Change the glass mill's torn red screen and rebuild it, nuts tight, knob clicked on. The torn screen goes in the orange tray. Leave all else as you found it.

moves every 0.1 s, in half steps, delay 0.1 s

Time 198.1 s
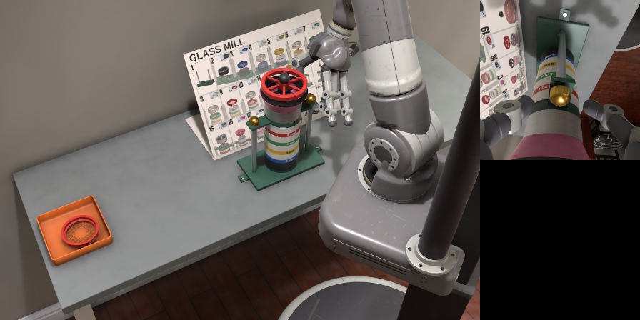C547 R538758543463590476555501416062t500455671i530622659m500541674r470623658e549623494

hold
R515498471
R523498449
R522498463
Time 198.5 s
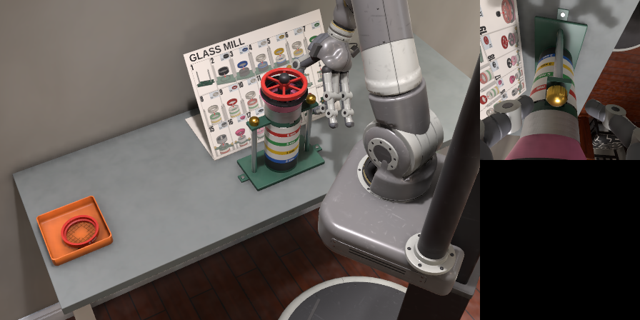C547 R539758541463590476555500416065t500455671i530622659m500543674r470623658e551623492

R518498492
R517500512
R520502520
R527502518t500504500
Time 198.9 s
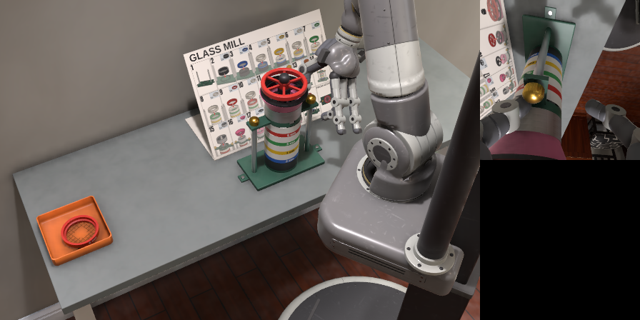C547 R542758537463590476555501417069t500451672i530622659m500543674r470623658e553621490

R532502511t500506500
R532502499t500508499
R529502489t500510499
R527502490t500511499
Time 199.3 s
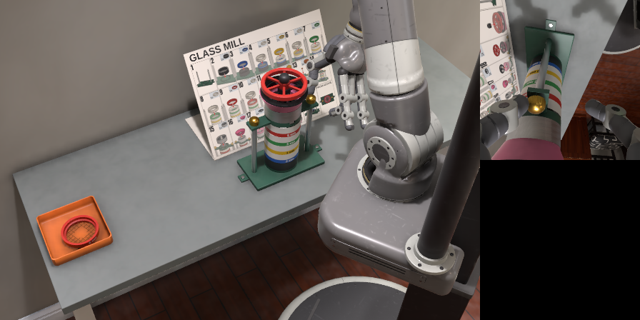C547 R548758540463590476555501416072t500448672i530622659m500543674r470623658e554622493

R517502500t500512499
R487502536t500509499
R457502572t500503500
R448500581t500497500
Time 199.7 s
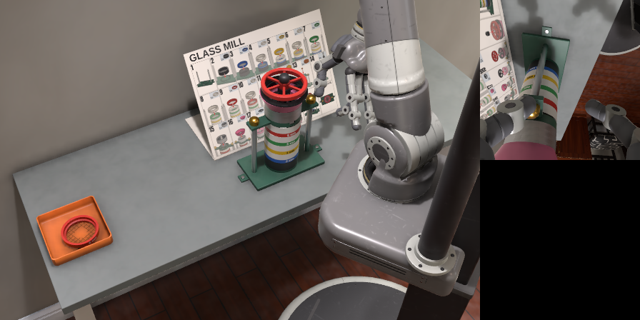C547 R550758542463590476555501416061t500459671i530622659m500543674r470623658e553623495

R452496568t500495501
R464496534t500495500
R476498502
R487500483
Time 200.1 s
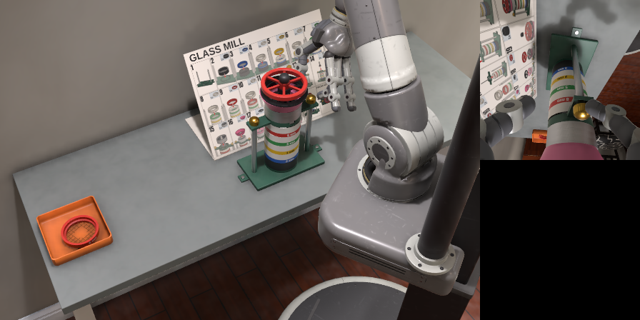C547 R540757556464590475555499417064t500456671i530622659m500543674r470623658e546629502

R486500474
R481500476
R476500483m500497500
R473500492m500496499
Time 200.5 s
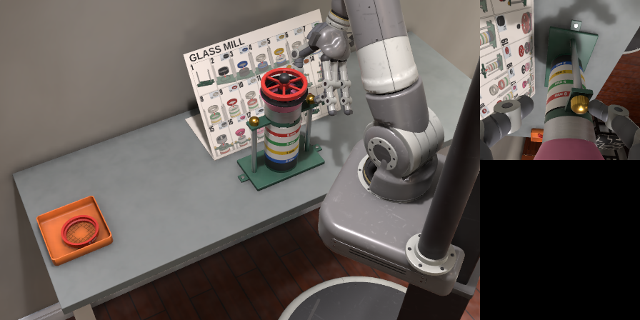C547 R538757552464590476555500417069t500454671i530622659m500547674r470623658e546627499

R473500497m500494499
R479502494m500493499
R490502488m500492499
R517502470m500494500
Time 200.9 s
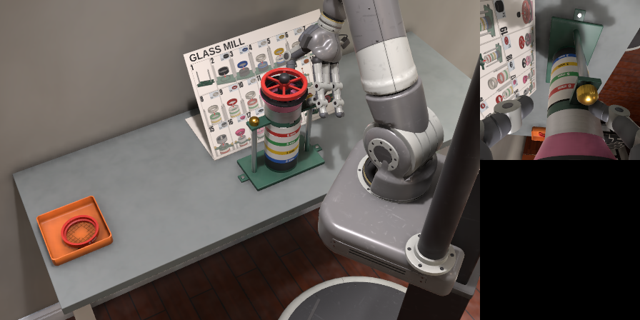C547 R532757550464590476555500416068t500454671i530622659m500545673r470623658e545626497

R543502452m500499500
R544502441m500502501
R531500443
R521500465m500503500
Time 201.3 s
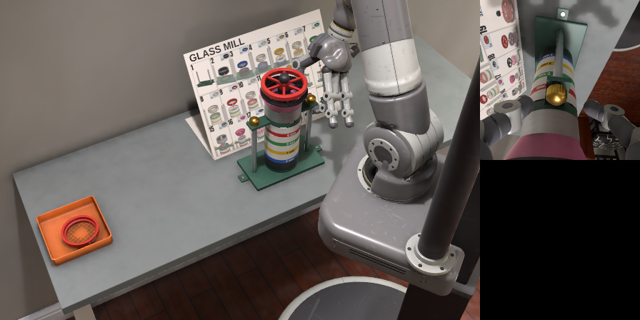C547 R539758540463590476555501416063t500455671i530622659m500541673r470623658e550623492

R518500492
R517500510m500501500
R520500520
R527502518t500505500
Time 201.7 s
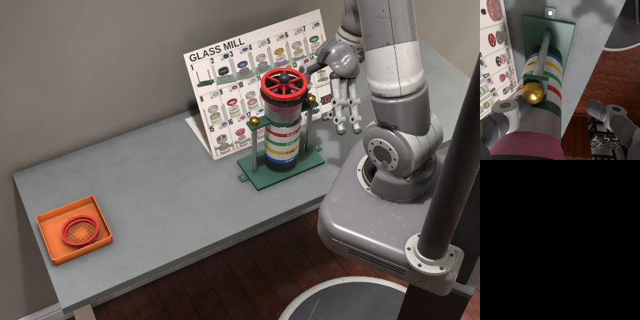C547 R542758537463590476555501417070t500451672i530622659m500543673r470623658e553621490

R532502511
R532502499t500508499
R529502489t500510499
R525502490t500511499
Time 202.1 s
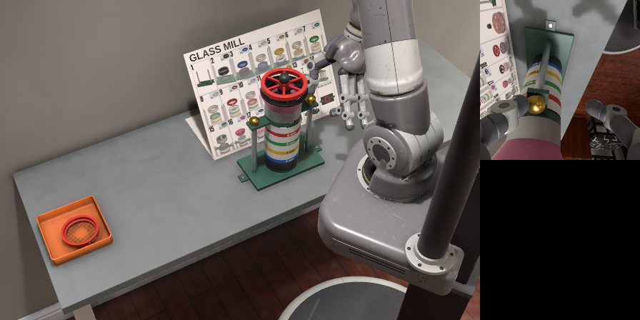C547 R548758540463590477555501416072t500448672i530622659m500544673r470623658e553622493

R515502501t500511499
R485502537t500509499
R458502570t500504499
R448500579t500497500
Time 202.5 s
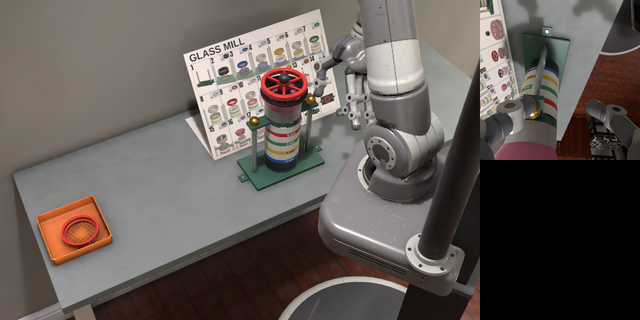C547 R550758542463590476555501416062t500458671i530622659m500544674r470623658e552623495

R452498568t500495501
R466496535
R478498503
R485500482
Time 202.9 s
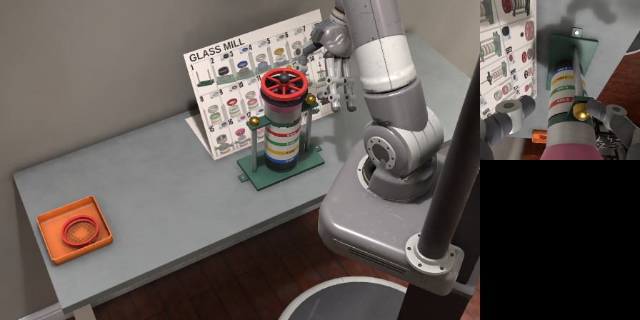C547 R540758556464590475555499416064t500456671i530622659m500544674r470623658e545629502

R485500476t500499500
R482500479
R476500483m500496500
R474500491
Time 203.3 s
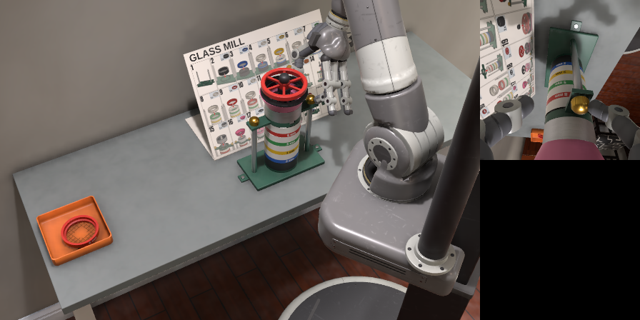C547 R538758552464590476555500417069t500455672i530623659m500547673r470623658e545627499

R473500497m500494500
R478502496m500493500
R490502488m500492500
R518502468
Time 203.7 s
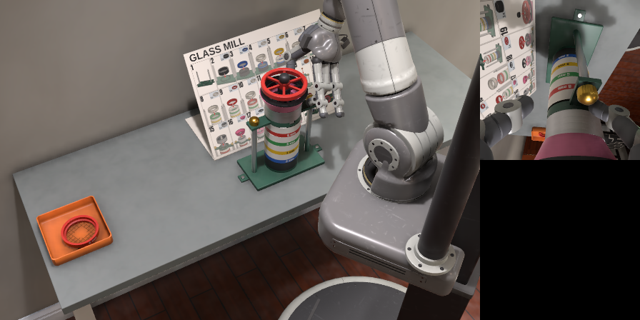C547 R532758550464590476555500416068t500454672i530623659m500546674r470623658e544627497

R540502455m500498500
R530500468m500502500
R510500491m500503500
hold
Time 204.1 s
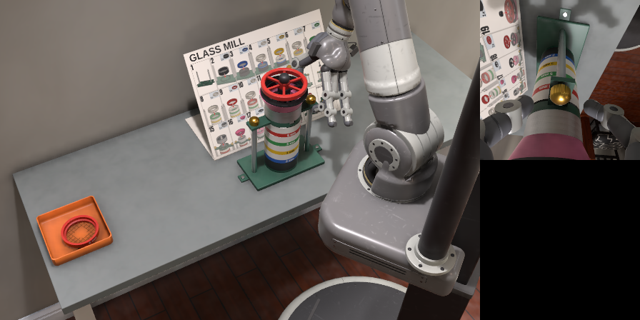C547 R538758543463590477555501416063t500455672i530623659m500541674r470623658e548624493

hold
R512500472
R522502450
R524500464
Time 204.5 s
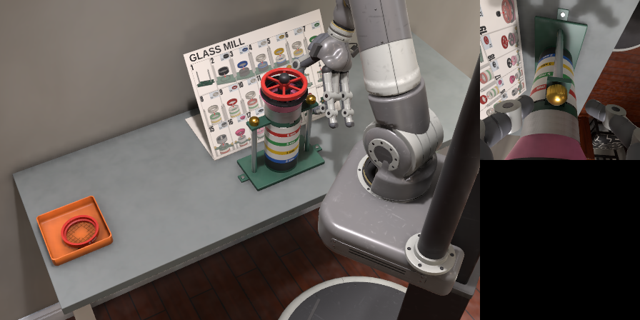C547 R539758541463590476555500416065t500455671i530623659m500543674r470623658e549623492

R519498490
R517500510
R520500520
R527502518t500505499
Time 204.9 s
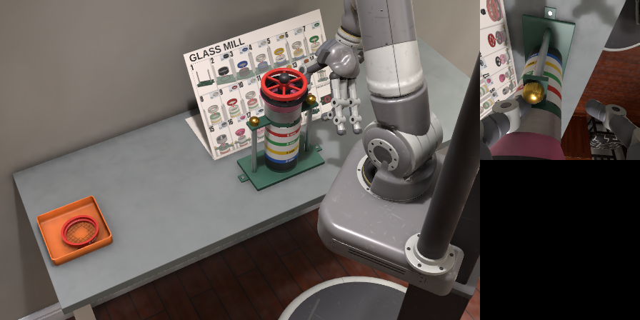C547 R542758537463590476555501417069t500451672i530623659m500543674r470623658e552621490

R532502511t500507499
R532502499t500508499
R531502490t500510498
R527502490t500511498
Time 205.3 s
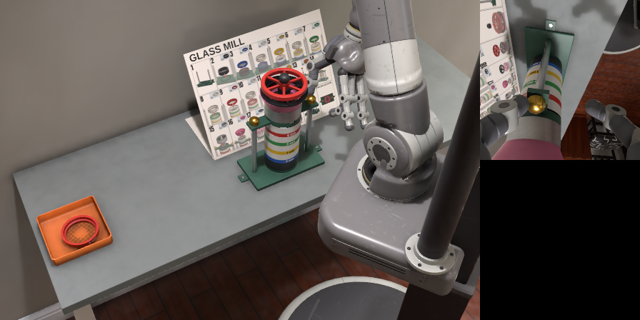C547 R548758540463590477555501416072t500448672i530623659m500543674r470623658e552622493

R515502501t500512498
R485500535t500509499
R458500570t500502500
R448500581t500497501e468528542
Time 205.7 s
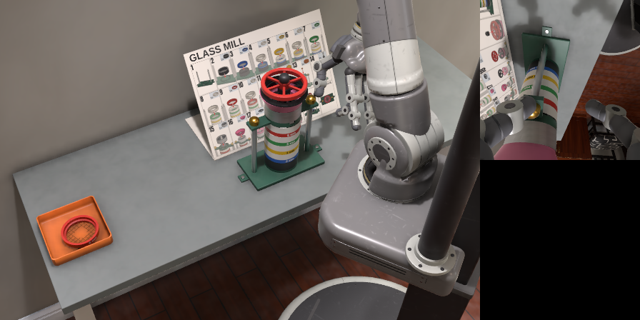C547 R550758542463590476555500416061t500459670i530623659m500543674r470623658e552624496

R452498568t500495501
R466498535t500495501
R478500503
R487500483
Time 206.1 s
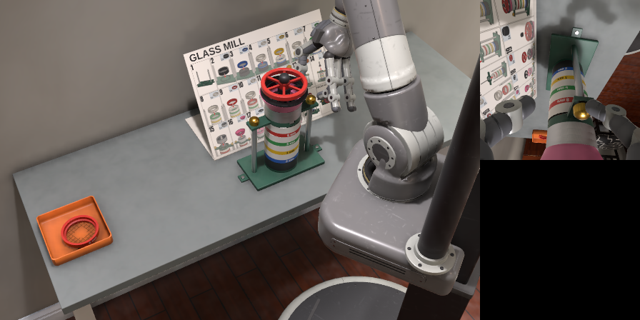C547 R540758556464590475555499417064t500456671i530623659m500543674r470623658e545629503

R486498474
R481498476
R476500483m500496500
R473502492
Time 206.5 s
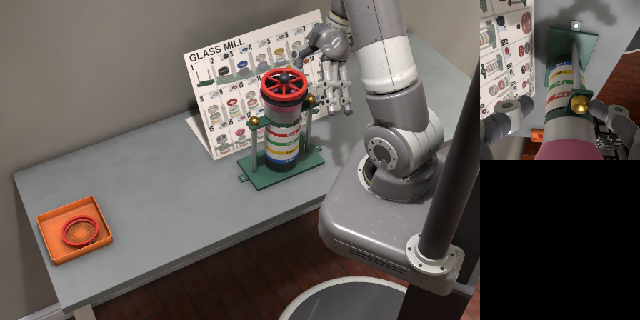C547 R538758552464590476555500417069t500455671i530623659m500547674r470623658e546627499

R473502497m500494500
R479500494m500493499
R490500488m500492499
R519502471m500494499
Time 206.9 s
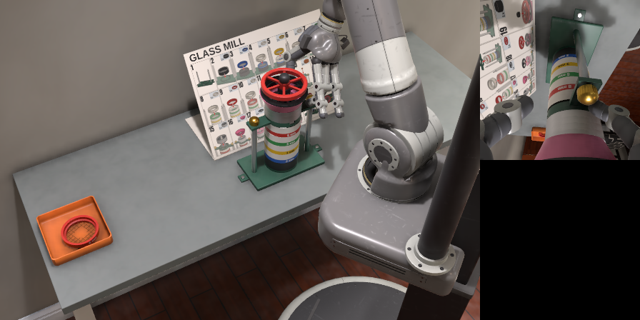C547 R532758550464590476555500416068t500454671i530623659m500545674r470623658e544626497

R543502452m500499500
R544500441m500502501
R532500441m500503501
R521502465
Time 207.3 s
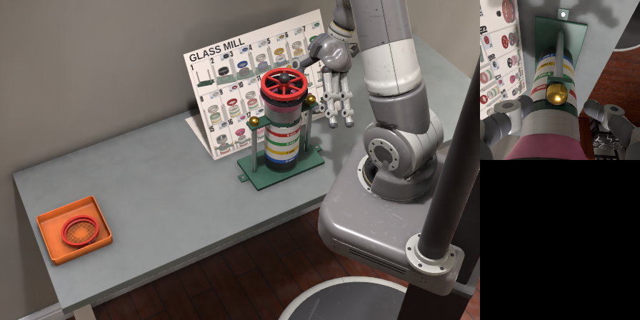C547 R539758541463590476555501416063t500455671i530623659m500541673r470623658e550623492

R516502491
R517502510
R522500521t500502500
R527502518t500504500
